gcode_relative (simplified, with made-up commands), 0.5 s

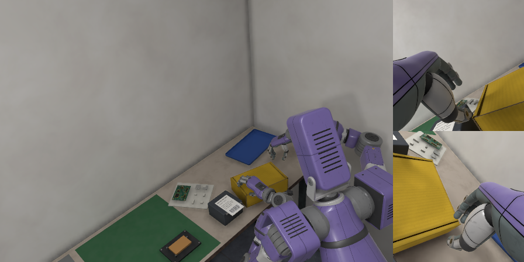R 605 -139 138, 0 0 -100, 73 68 0, 34, tips 15 22 124, 21 72 126, 4 71 126, -13 72 122. L 505 98 130, 68 20 -70, -67 -20 -71, 46, tips 15 -16 124, 21 -77 126, 4 -77 125, -12 -78 122. Base. Camera -607 688 1291, 79 -28 -55, -41 -90 -13

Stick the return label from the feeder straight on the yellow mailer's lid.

T1 G91 G1 X0.0 Y0.0 Z0.0 A0.0 B0.0 C0.0 S34.1
T2 G91 G1 X0.0 Y0.0 Z0.0 A0.0 B0.0 C0.0 S46.1
M100 (base) -30.2 40.4 0.0
